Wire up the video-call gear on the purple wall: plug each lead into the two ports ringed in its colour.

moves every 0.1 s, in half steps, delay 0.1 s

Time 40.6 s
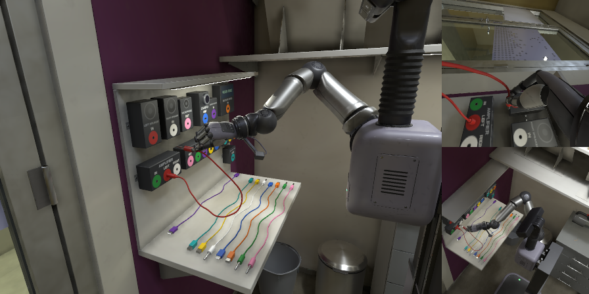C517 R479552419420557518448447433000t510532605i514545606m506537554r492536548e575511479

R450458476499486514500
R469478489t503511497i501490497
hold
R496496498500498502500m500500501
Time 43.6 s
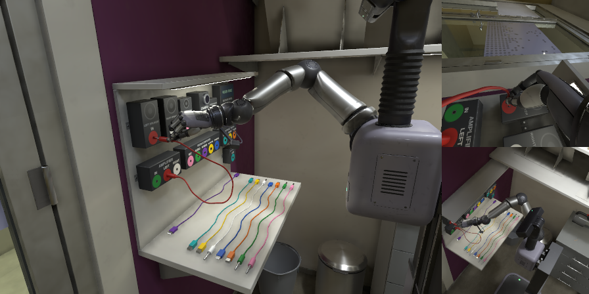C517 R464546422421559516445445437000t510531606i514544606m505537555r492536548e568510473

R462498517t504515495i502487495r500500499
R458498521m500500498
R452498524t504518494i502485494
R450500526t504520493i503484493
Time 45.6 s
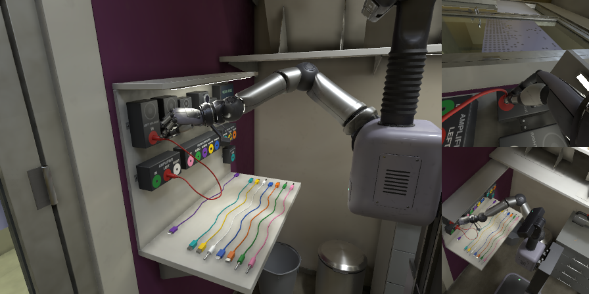C517 R458545426421559516446444437000t512531606i514543605m506537558r492534551e565512472

Rt501492498i498513500
Rt502492498i499512499
Rt501496500i500505500
Rt500499500i500501500
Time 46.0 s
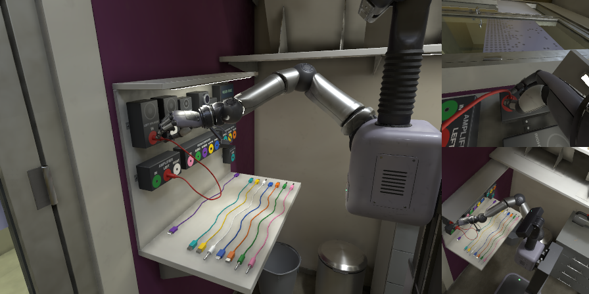C517 R457546425421559516445445437009t513524604i513555605m506537562r492533555e565512472

R508494495498500500500i500498501
R529488488494500499500
R556482483486502497500
R586478483475504492500e558482529
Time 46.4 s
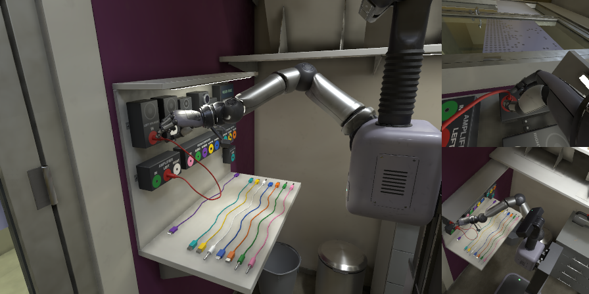C517 R458546425421560516445444438011t513523604i513556606m506537562r492533555e565512473

R605482491465506489500i500498499
R610500509457508486500t500506499i501492498m500500499r500500499
R600524529453508484500t500500501i500499499m500499500r500501500
R580552549451508482500t501507498i501493498m500500499r500501499
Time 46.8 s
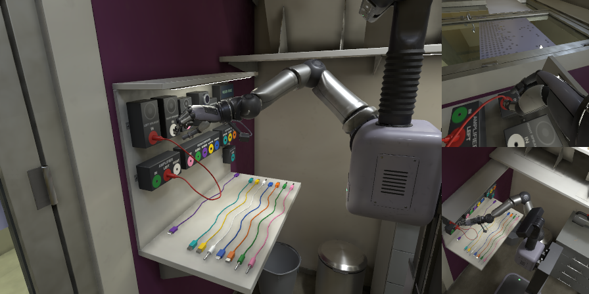C517 R472543423424565508441438448008t513524604i513553605m506537562r492533555e575510478

R561572559452508480500t500498501i499503501
R545586564454510478500t500504499i500498500
R535598561454512474500t499497501i499505501m500500501r500499501
R529608555456514472500
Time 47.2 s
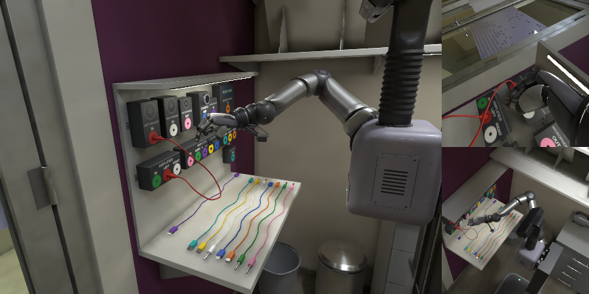C517 R483553431431572494433433468005t513526604i513551605m506537561r492534554e584520489

R526616548458516470500t500498501e527582540
R523624540460518471500e515580531
R519628534462520471500e504576522
R512632527463522469500e496570518
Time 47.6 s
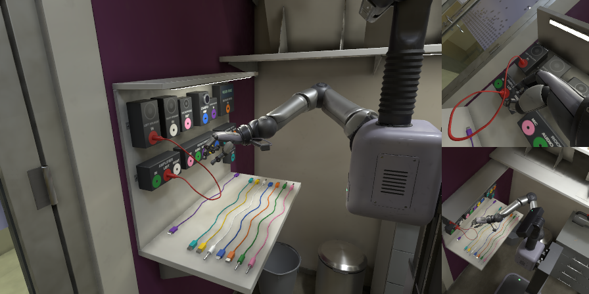C517 R488570439442579481422439488008t512525605i513554605m506537562r492533556e589532496

R504632522465524469500
R490628521462524471500
R476620524462524473500
R459608531460522475500
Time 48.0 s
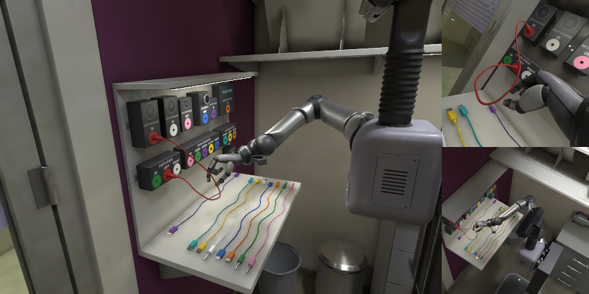C517 R489590443452583471413452509008t513525605i513554605m506537562r492533556e587543498

R447596536458520476500t500495500i500505501
R436584539456520478500
R426574540456518480500i500504500
R420566541453518482500
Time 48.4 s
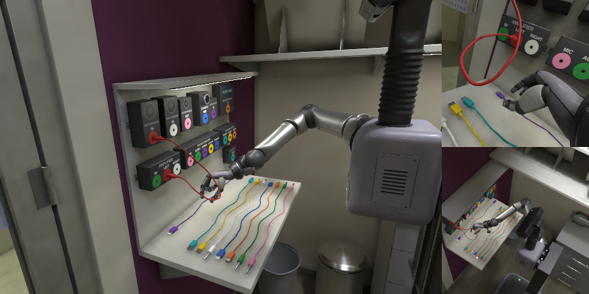C517 R481607449460580456409471530014t512521605i513558606m506537562r492533556e578552496

R416562539455516482500
R415558535457514484500
R417554527461512485500
R425552514465512487500
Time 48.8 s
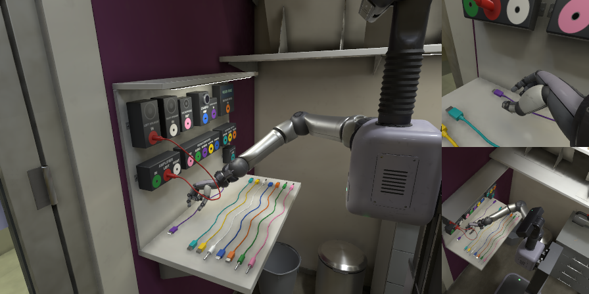C517 R468617454463572441410488542015t512520605i513559605m506537562r492533556e568557490

R438544503473510490500
R460530497482508494500
hold
R494504496496502500500
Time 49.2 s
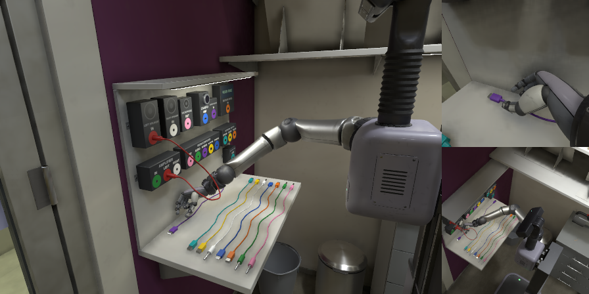C517 R460623455464565433412499547015t512520605i513559605m506537562r492533556e560560485

hold
R500498498
hold
hold
R490506479502500500500
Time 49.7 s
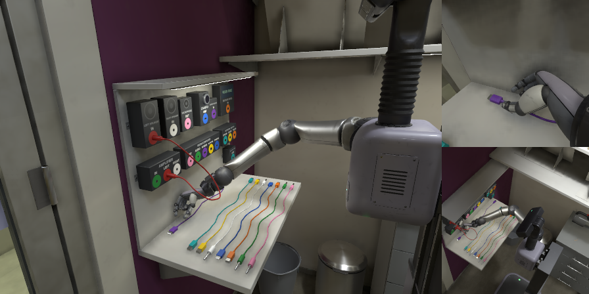C517 R459624455464564432412500548015t512520605i513559605m506537562r492533556e560561484

R479516462
R474526454502498500500
R475532458
R480534470
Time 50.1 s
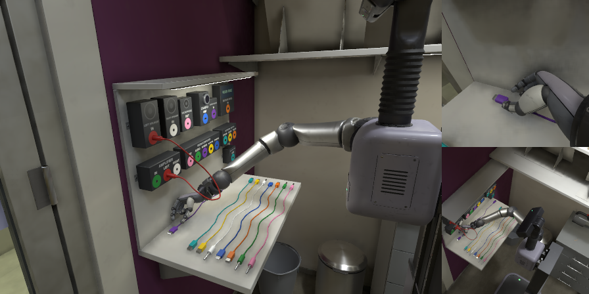C517 R456626450464564432412500547015t512520605i513558605m506537562r492533556e557563482

R488534479
R493528489
R497518494i499503501
hold
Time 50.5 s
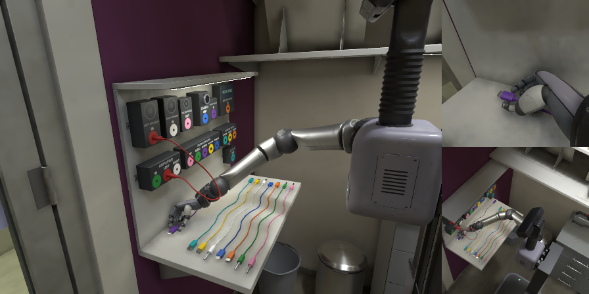C517 R454631447464564433412500547014t513520605i513557605m506537562r492533556e555568478

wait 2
Rt499505500i500495500
Rt499506500i500493500
Rt499506500
Rt499506499i501492499
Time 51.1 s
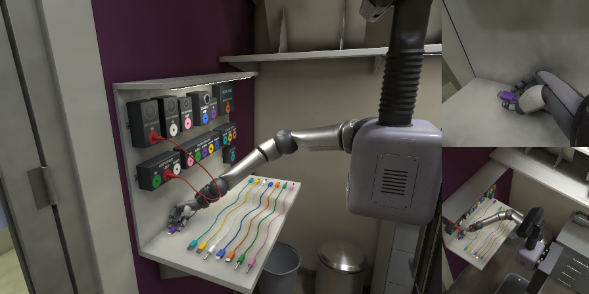C517 R454631447464564433412499547011t513523605i513556606m506537562r492533556e555568478

Rt499506499i501491499
Ri501493498
Rt500509497i501490496m500500498r500501498
Rt500513496i502487495m500500497r500500497
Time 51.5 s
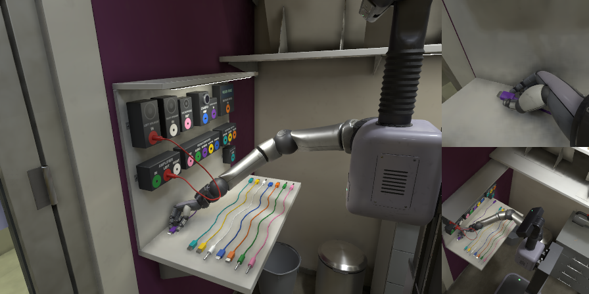C517 R454631447464564432412500547007t513525605i513552607m506537562r492533556e555568478

hold
R504494496m500500497r500500498
R506486495r500500498
R515474489
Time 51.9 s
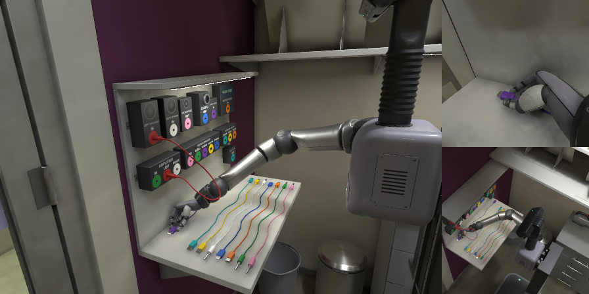C517 R454631447464564432412500547006t514526605i513551606m506537559r492534553e555568478

R523466488t500509497i501491497m500500497r500500498
R521472488t501506498i501494498r500500498
R515482491r500501498
hold
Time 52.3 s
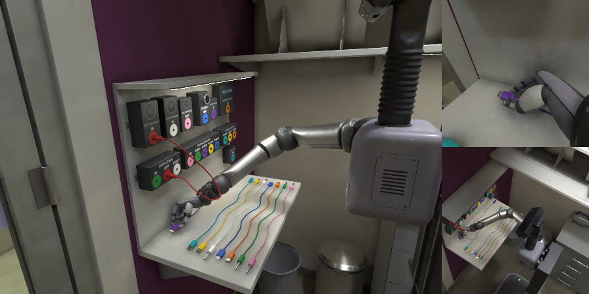C517 R457627446464564433412500547007t513525604i513551606m506537556r492534550e557565481

Rr500501500
hold
R502498498
R504494498t501508498i501493498
R512480497502504496500i501492498
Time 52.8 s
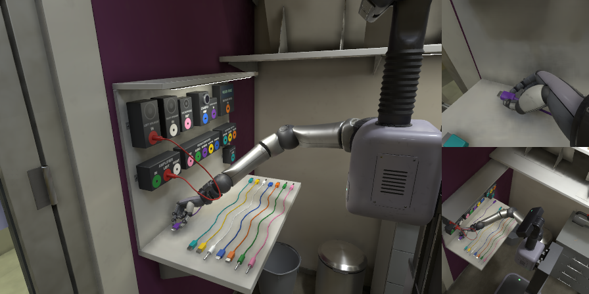C517 R457627445464564432412500547007t513525604i513552605m506537556r492535550e557565481

R525460494503510490500t501509498m500500499r500501499
R537440491506520482500e512422521
R547426490508528475500
R555422493511534471500
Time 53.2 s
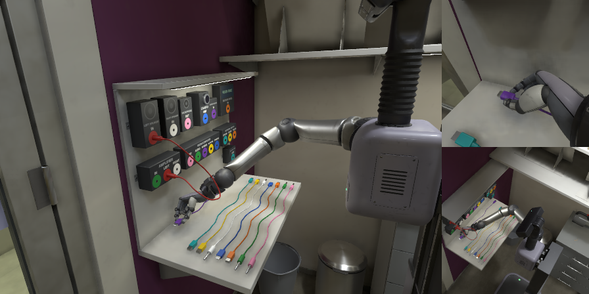C517 R461621445463567436415504552006t513526604i513552606m506537555r492536549e559559483

R556420497511538469500i501491497r500500499
R558422505513542469500t501510497i502489496m500500499
R555422513513544471500t501512497i502487496r500500499e519406494
R552424521512548477500t501514496i502487496m500501498
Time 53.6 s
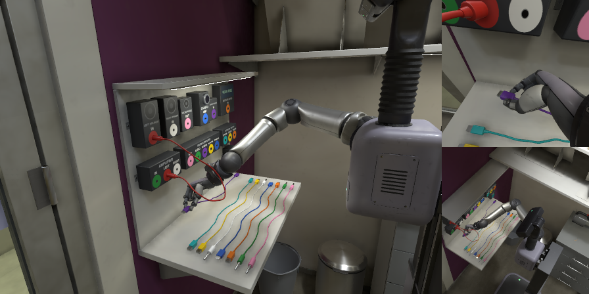C517 R469609445463576447428513569006t513526604i513551605m506537554r492536548e561542485

R552426530512550481500t502515495i503485495
R549430538511552489500t502517494i503483494
R546436544508552495500r500501499
R546442546508552503500t502516495
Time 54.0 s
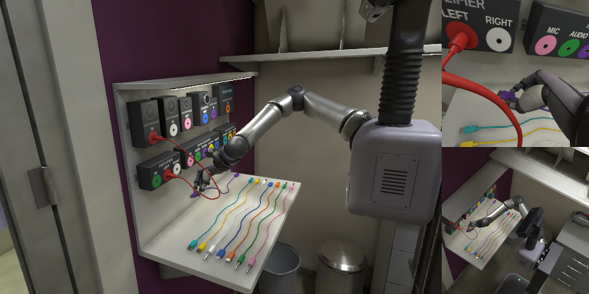C517 R476599451458582462450514585006t513527604i514552606m506538553r492536548e564531484

R548450546505552506500
R550458546507552511500
R550464544507552515500
R550470544507552517500
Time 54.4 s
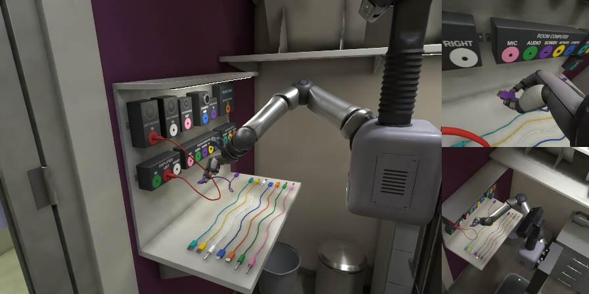C517 R483591459447582478474510596006t513526604i513551606m506538553r492537547e569526485

R550472544507552517500
R548472544509550517500t502514496i502486495
R546470546508550519500t501509497i501490497
R542468548510550519500t501507498i501492498r500499500
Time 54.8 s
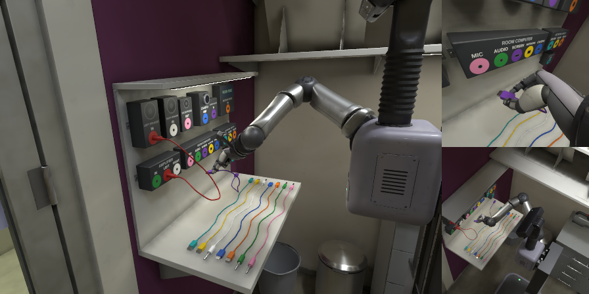C517 R491586468435576499504505600006t514526605i513551606m506538553r492537547e572523486

R538466551510550519500t501508498m500499501r500499501e508498503
R529464555510548519500
R517464558511546517500
R497468556509542517500
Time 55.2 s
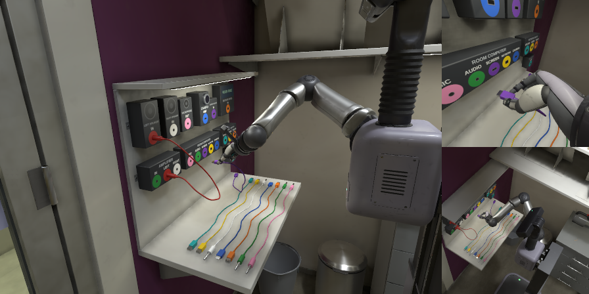C517 R496581477430569520529502596006t514526605i513552606m506537553r492536548e574522486

R482476549507538515500
R479486532505526510500
hold
R494496505502506502500
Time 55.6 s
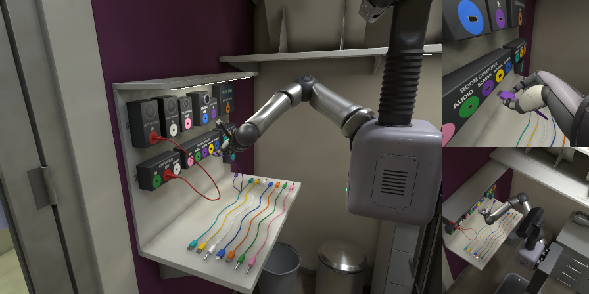C517 R494578484430564533543501590006t514526605i513552606m506537554r492536548e571523485

hold
hold
R500498498
R498496498
R486492503501498494500
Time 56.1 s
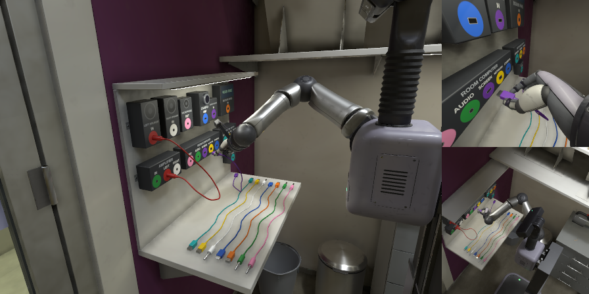C517 R493578484431564534545501589006t514526605i513552606m506537554r492536548e570523484

R475490506501496488500
R469492509
R471496510
R479500510
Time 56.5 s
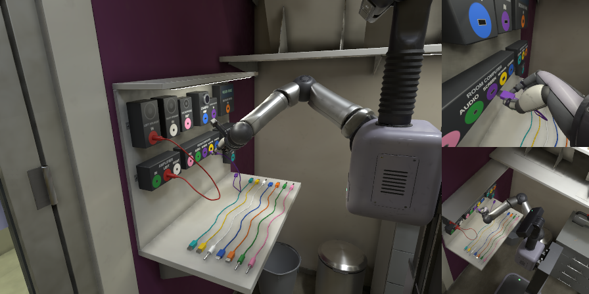C517 R490577485433567533543499590006t514526605i513552606m506537554r492536548e568522483

R487504509502500498500
R491506507
R494504505
R494502503500500500500
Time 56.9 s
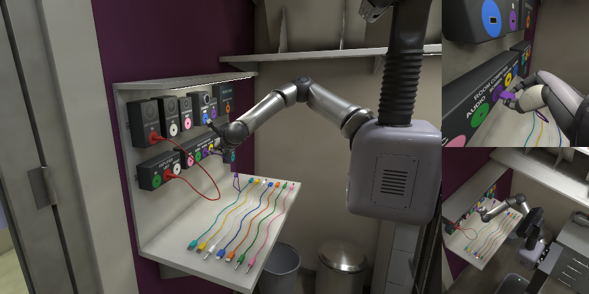C517 R488578487434567533543498590006t514526605i513552606m506537554r492536548e567523482

R496498500
R496498500t500508498i501490497
Rt501510497i502489496
Rt501512497i502487496
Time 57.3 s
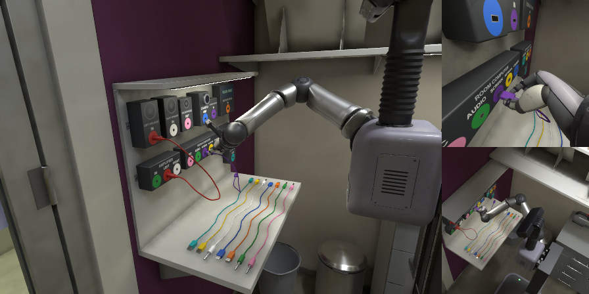C517 R487578488434567533543498590006t513526605i513552606m506537554r492536548e567523482

Rt502513496i502486495m500501499r500500499
Rt502515495i502485494
Rt502516495i503483494
Rt503519493i504481492
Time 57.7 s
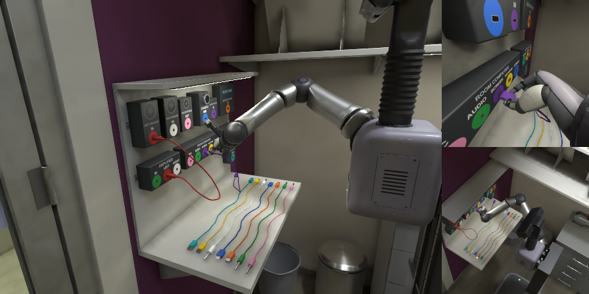C517 R487578488434567533543498590006t513526604i513551606m506538553r492536547e567523482

R492498499492504505500t504525489i505475488
R486500501487508507500t504526489i504473487
R480498500496510502500i501473486
R480500498508508495500t506525489i504473487
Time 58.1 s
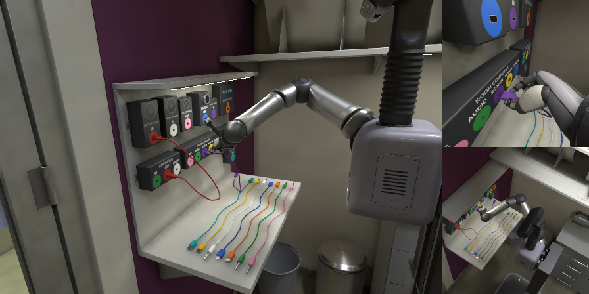C517 R487578488433567532545502589005t511527604i513551606m506538553r492536547e567524483

R482502498504506498500
R482506500494504505500
R484506503
R484504503496502502500
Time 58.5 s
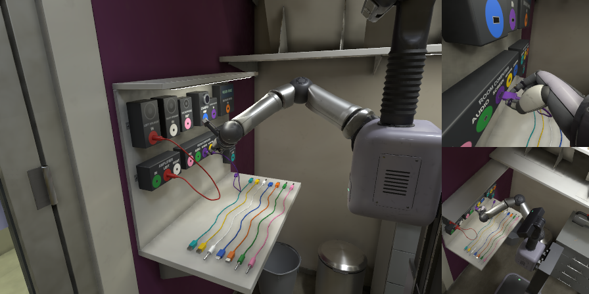C517 R486578488434567535549503587005t510528604i513552606m506538553r492536547e565524481

R486502501502500498500
Rt509524490
hold
hold
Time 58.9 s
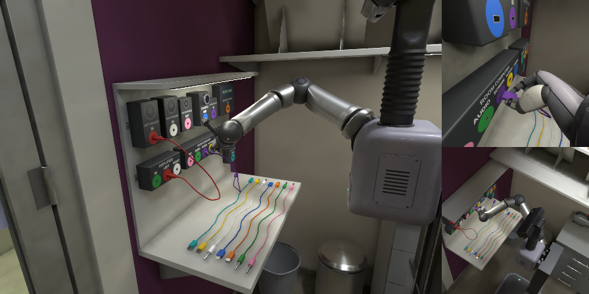C517 R486578488435567535549502587005t512528604i513552606m506538553r492536547e564524481

hold
R494502501504492498500t506523490i505474488
R502500500506486497500t505517494i504481493
R502500500506486497500t502506498i501493498
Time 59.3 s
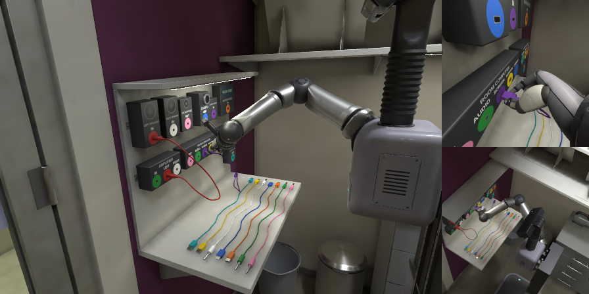C517 R486578488435567535548500588005t513528604i513552606m506538553r492536547e565524481

Rt500499500i499501500
Rt499498500i498502500
Rt499497500i499503500
Rt499496500i499503500
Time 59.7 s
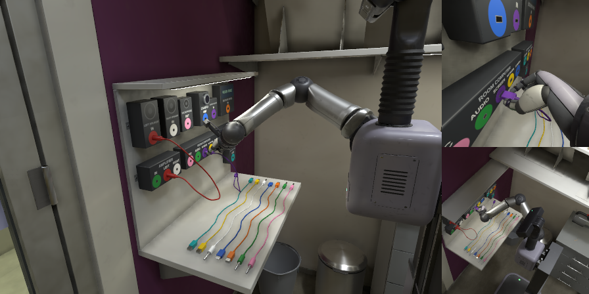C517 R486578488434567533543498590008t513526604i513555606m506538553r492536547e566523482

Rt500496500i499503499m500499504r500499504
R502498498i500501499m500498506
Rt500499500m499499507r500499504
Rm499500505r500499505
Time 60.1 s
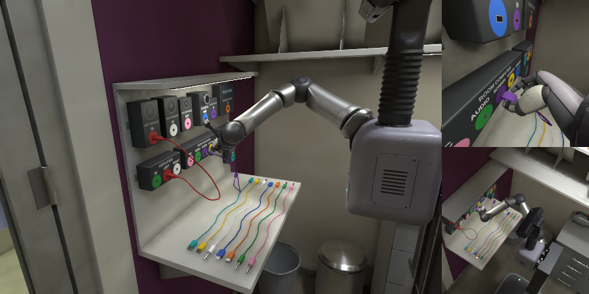C517 R486578488434567533543498590013t513522604i513557605m506536557r492535550e566523482

R502498496m500500504
R509500493m500500502r500500504
R517502489m500500502r500500502
R523502486
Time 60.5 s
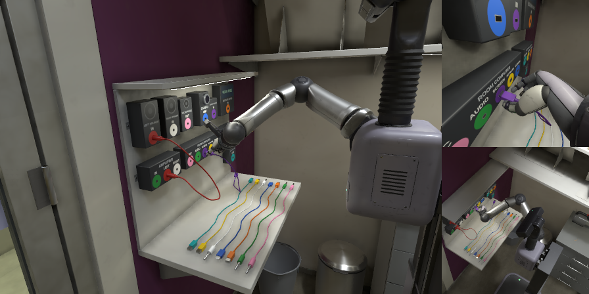C517 R486578488434567533543498590013t513522604i513557605m505536561r492534555e567523482

R525502484
R519502486
hold
R504500494
